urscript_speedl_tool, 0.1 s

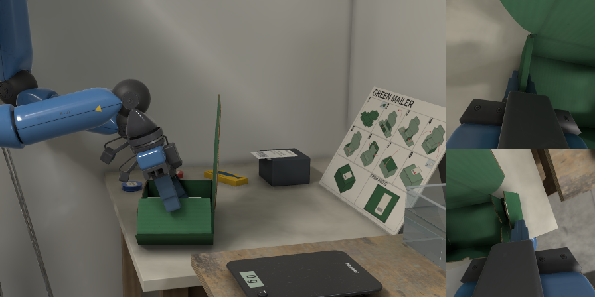R -99 420 1287, 34 94 0, 3 -1 -100, 0. L -90 504 1577, 56 83 1, 3 0 -100, 13. Base. Camera 1379, 0 23 97, 100 0 0

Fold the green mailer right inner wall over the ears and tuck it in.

speedl(in_tool([-0.003, -0.018, -0.014, 0.00, 0.13, 0.01]), a=5) # right
rq_move(146) # right
speedl(in_tool([0.000, 0.000, 0.000, 0.00, 0.00, 0.00]), a=5) # left
rq_move(245) # left
set_base([0.000, 0.000, 0.00])
